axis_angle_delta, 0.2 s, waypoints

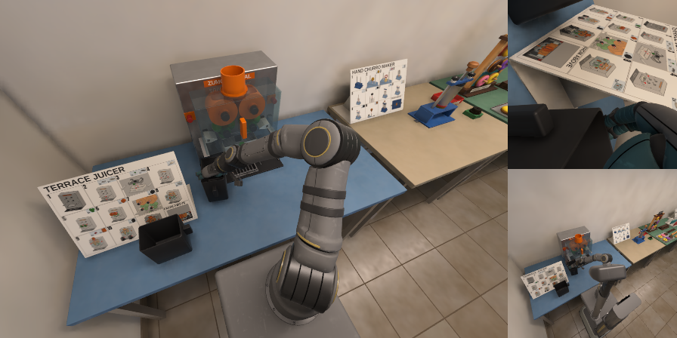R 530 111 153, 48 -11 -87, 18 98 -3, 81, tips 13 -11 103, 17 91 102, 4 88 106. Base. Camera 12 132 786, 60 -23 -77, -36 -93 0

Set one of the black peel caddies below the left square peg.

position: 0.8 -0.8 0.0; rotation: 0.00 0.00 1.00 6.5; gripper: 7.3; thumb: -0.1 2.1 0.3; index: 0.0 -1.7 0.4; middle: 0.0 -1.3 0.1
base: 0.0 0.1 0.0
